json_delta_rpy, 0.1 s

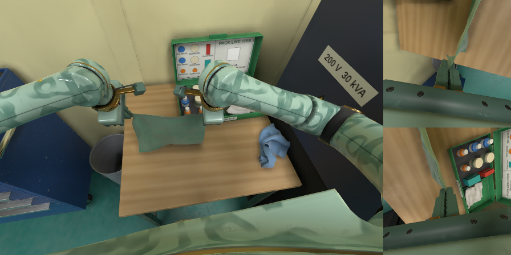R 431 -126 257, 39 -1 -92, 91 -13 38, 2. L 475 118 257, 34 -10 -93, -93 13 -35, 2. Base. Head -11 56. Camera 105 -14 687, 55 -11 -83, -20 -98 0

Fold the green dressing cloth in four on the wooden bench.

{"right": {"position": {"x": -4.9, "y": 0.6, "z": -2.9}, "rotation": {"roll": 0.1, "pitch": 0.2, "yaw": 0.0}, "grip": 0.04}, "left": {"position": {"x": -5.4, "y": 0.5, "z": -2.7}, "grip": 0.04}}
